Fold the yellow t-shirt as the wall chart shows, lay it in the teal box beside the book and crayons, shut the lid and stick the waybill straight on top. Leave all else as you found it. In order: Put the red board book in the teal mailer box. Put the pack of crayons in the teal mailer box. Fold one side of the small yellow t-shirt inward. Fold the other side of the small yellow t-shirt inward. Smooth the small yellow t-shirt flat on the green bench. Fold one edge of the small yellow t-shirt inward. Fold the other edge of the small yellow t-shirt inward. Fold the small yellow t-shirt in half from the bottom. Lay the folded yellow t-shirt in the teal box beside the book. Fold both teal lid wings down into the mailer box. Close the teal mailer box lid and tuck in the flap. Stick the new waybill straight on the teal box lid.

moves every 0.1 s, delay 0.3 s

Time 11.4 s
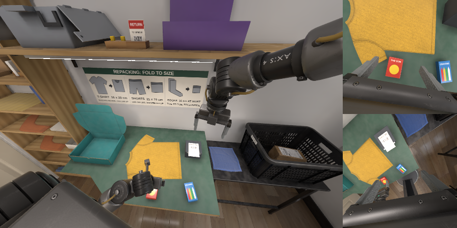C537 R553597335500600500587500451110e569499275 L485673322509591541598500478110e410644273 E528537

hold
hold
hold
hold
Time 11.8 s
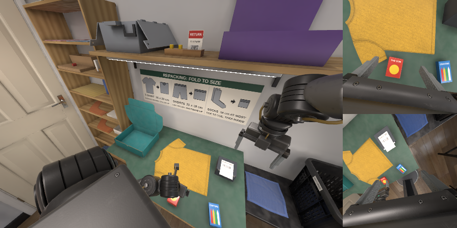C534 R582598316500600500569500428110e580500253 L513674323521591537587500451110e427645297 E545534

hold
L496509497496500502490
L492518494493499504480
L490524492491499505500
L491523493492499505475
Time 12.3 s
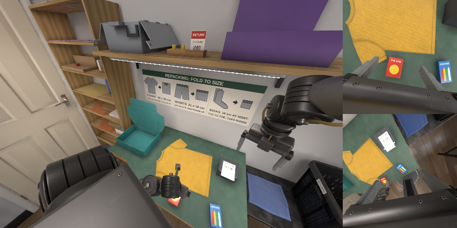C534 R583598315500600500569500427110e580500252 L513674323521591537587500450110e428645297 E546534

L493523494492499505500
L495522496493500504500
L497521498493500503500
L498520498494500503500
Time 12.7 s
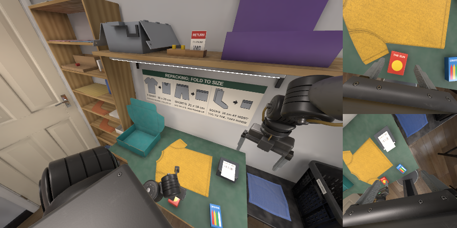C534 R583598315500600500569500427110e580500252 L510684320514596525588500452079e429647285 E546534

L499520498495500503500
L499520499496500503500
L499519500496500502500
L500517499497500502500
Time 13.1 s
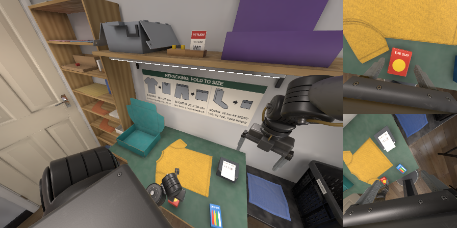C534 R583598315500600500569500427110e580500252 L509691319510598517587500452079e433649277 E546534

L500511499498500501500
hold
hold
hold
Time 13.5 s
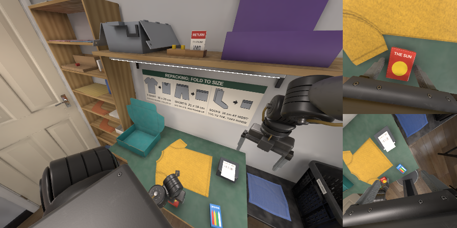C534 R583598315500600500569500427110e580500252 L509698319507599513587500451079e438650272 E546534

L500500500500500500497
hold
L500500500500500500497
hold
L500500499500500500497
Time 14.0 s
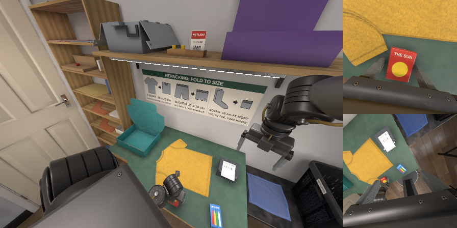C534 R583598315500600500569500427110e580500252 L508699319507599512587500451076e438650272 E546534

hold
L500500500500500500497
hold
L500500500500500500497
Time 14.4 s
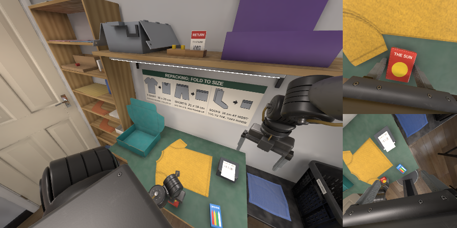C534 R583598315500600500569500427110e580500252 L508699319507599512587500452070e438650272 E546534

hold
L500500500500500500497
hold
L500499500500500500497
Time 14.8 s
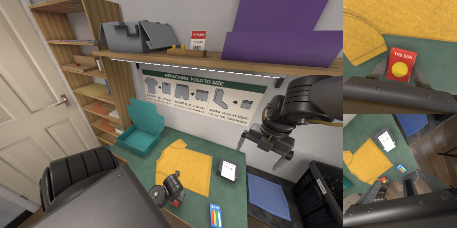C534 R583598315500600500569500427110e580500252 L508699319507599512587500452064e438650272 E546534

hold
L500499499500500500497
L500500500
hold
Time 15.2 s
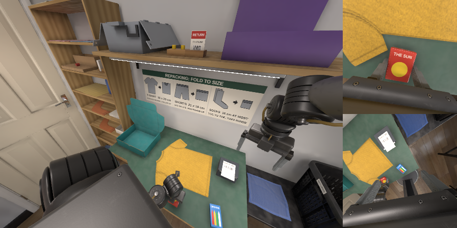C534 R583598315500600500569500427110e580500252 L508699319507599512587500452059e438650272 E546534

L500500500
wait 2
L502486501503500498500
L504472502507500497500
L504464504509500496500
L504466505509500495500
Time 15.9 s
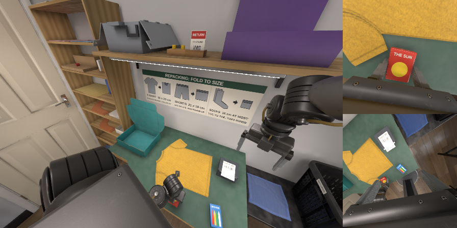C534 R583598315500600500569500427110e580500252 L509697319508599513587500452059e437650273 E546534

L504471506507500496500
L504475506506500496500
L501480509505500497500
L497483512504500498500
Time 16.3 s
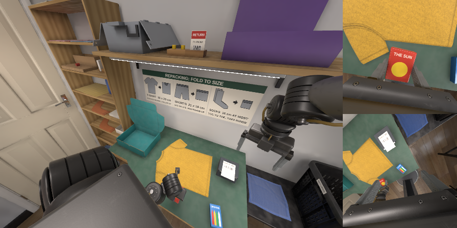C534 R583598315500600500569500427110e580500252 L510686320513596523587500452059e431648282 E546534

L489486518503500498500
L483486523503499498500
L477488528503499498500
L473488532504499499500
